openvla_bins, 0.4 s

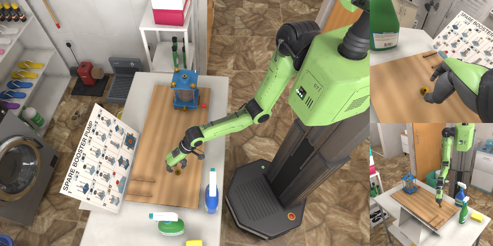R -36 212 1173, 9 59 80, -95 30 -12, 24, tips 15 20 124, 15 74 126, 6 43 74, -10 40 66. Base. Camera 1169, -7 -54 -84

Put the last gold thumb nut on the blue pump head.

128 129 131 128 128 128 63 128 128 128 128 128 128 128 128 128 128 128 128 128 128 128
